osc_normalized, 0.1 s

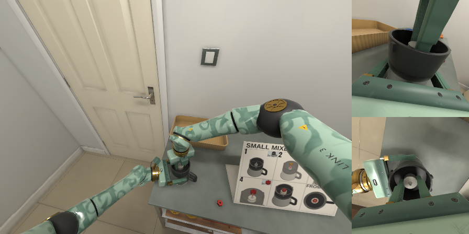R 429 -1 108, 1 0 -100, 43 -90 1, 33. L 431 -7 51, 27 -94 -20, -96 -28 1, 94. Base. Head 3 40. Camera 125 5 669, 76 4 -64, 5 -100 0

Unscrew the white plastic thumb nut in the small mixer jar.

[0.000, -0.001, 0.000, 0.011, 0.002, 0.007, 0.13, 0.000, 0.000, 0.000, 0.000, 0.000, 0.000, -0.53, 0.000, 0.000, 0.000, 0.000, 0.000]
